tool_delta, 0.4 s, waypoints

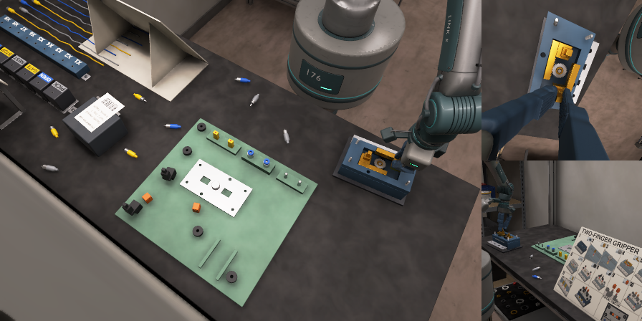R 380 707 396, 9 98 18, 44 -21 87, 10. Base. Camera 810, -1 87 49, 100 1 0

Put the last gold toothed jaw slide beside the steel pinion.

R499497506499499501490 B500500500
